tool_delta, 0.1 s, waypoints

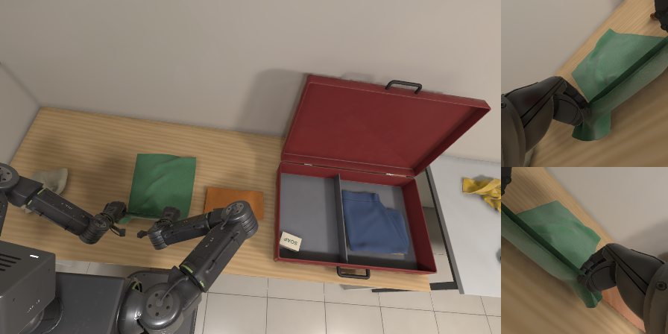R -204 1091 295, 0 100 6, 5 -6 100, 2, tips 13 37 102, 16 52 106, 3 51 105, -11 45 102, -23 46 92. L -389 1091 306, 0 100 6, -9 6 -99, 2, tips 13 -36 103, 13 -51 105, 4 -51 105, -11 -45 102, -23 -46 92. Base. Camera 1965, 11 89 45, 99 -12 0

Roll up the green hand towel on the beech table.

R500473530507500500498t503523486i501480492m501492497r500500500l500500500 L501527532493500500498t504474486i503518493m500509496r500499500l500499500 B500500500
